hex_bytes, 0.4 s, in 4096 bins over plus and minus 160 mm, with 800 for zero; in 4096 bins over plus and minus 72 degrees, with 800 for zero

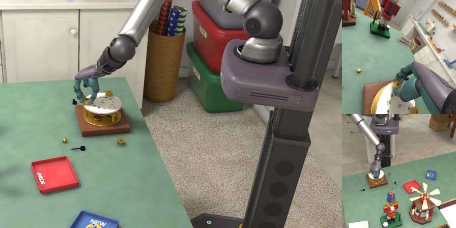R -186 878 1425, 0 100 0, -93 0 38, 14, tips 14 31 124, 23 60 126, 6 61 125, -10 43 56, -22 42 51. Base. Camera 977, 6 54 84, 99 -11 0

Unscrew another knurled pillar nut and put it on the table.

7F98098027F38012C7FE6800800800800800800800800800800800800800800800800800800
